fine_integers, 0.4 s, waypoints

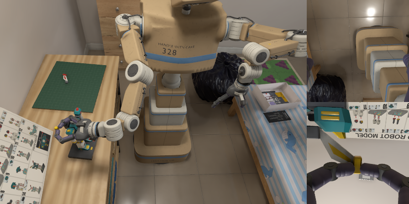R 492 -545 1073, -14 -97 -20, 99 -15 0, 6, tips 0 -12 130, 0 10 131. L 346 222 1026, 0 0 -100, 0 -100 0, 126, tips 0 75 146, 0 -74 147. Base. Camera 906 -231 1784, -61 9 -79, 6 100 7
49212,-54461,107318,14753,12708,-12033,609,0,-1227,13014,0,1041,13093,34598,22164,102587,31409,11,-38,12610,0,7455,14602,0,-7401,14657,0,0,0

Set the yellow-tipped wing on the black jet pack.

49078,-54564,107281,14749,12718,-12034,0,0,-661,12689,0,228,12652,34586,22137,102594,31420,12,-51,12610,0,7455,14602,0,-7401,14657,-20,-1,-1
